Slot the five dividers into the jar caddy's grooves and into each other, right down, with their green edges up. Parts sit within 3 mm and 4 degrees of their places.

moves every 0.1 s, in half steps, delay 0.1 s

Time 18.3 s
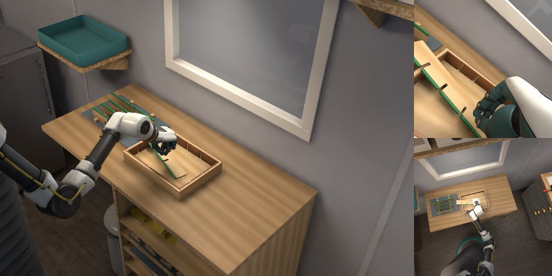C539 R470759556504600507568492573000t515543623i523551625m506550624r490543556l478542550e403734474

Ri500499500r500499503l501498503
R498498503501502503500r500499502l500499501
R497500517501506505500t500493501i501508501m500508501r500499502l500500501
R495502535501512510500t500478502i502522502m501522502r500497504l501498503
R495506551503516514500t500470501i500528501m500531501r500499504l501498506
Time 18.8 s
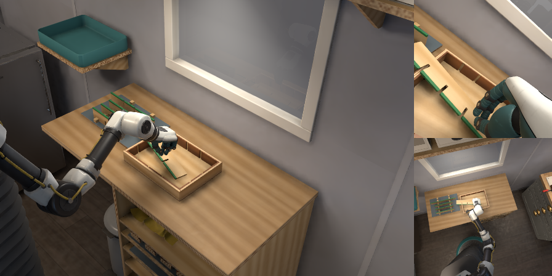C539 R470760557502600507570494571003t515538624i524555626m507556625r490542558l478541552e403734476

R494508560504520516500t500475500i500525499r500498504l500499504
R494508555504518516500i499515498m499514499r500499503l500500502
R495504546503516514500r500499503l501500502
R496502533504512509500l501500502
R497500524503510507500
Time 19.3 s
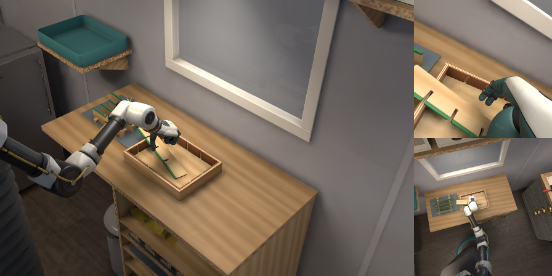C539 R469762571489599511580502559061t515509625i524585625m506585626r490539564l479539558e401731492

R496498514r500501501l500500501
hold
hold
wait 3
R498498496
hold
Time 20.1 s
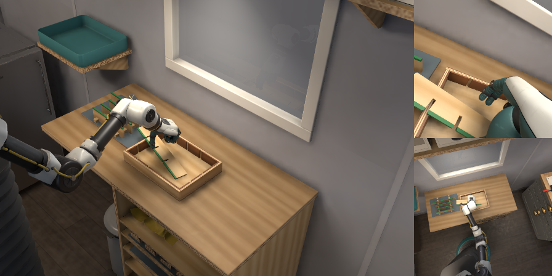C539 R469762573488598512582503557062t515508625i524585625m506585626r490540566l479539559e401730496

R498496496
hold
R498496499
hold
R497504501
R495518501
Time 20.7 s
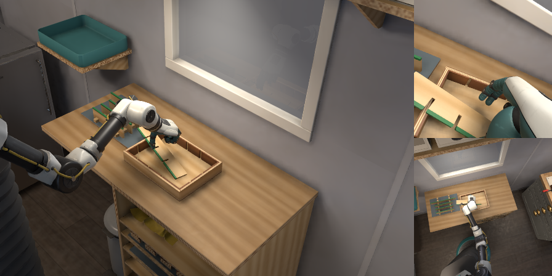C539 R469763573488598512582503557062t515508625i524585625m506585626r490540566l479539559e401730495

R491530504
R491534504
R492530505
R493524503
R495514501
